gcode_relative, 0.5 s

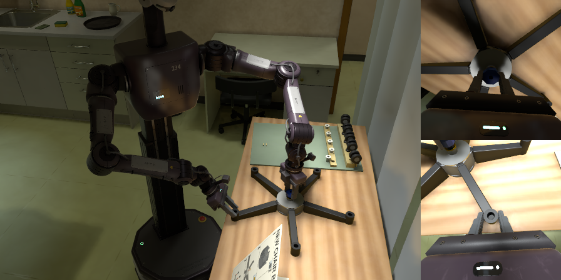R 447 102 46, 40 50 -77, 78 -63 0, 33. L 500 332 79, 0 -1 -100, 100 -4 0, 35. Base. Camera 1361 -419 1127, -74 35 -58, 45 89 -4

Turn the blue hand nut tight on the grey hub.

T1 G91 G1 X0.0 Y0.0 Z0.0 A0.0 B0.0 C0.0 S29.6
T2 G91 G1 X-0.9 Y0.2 Z-0.3 A-0.2 B0.1 C-25.6 S24.9
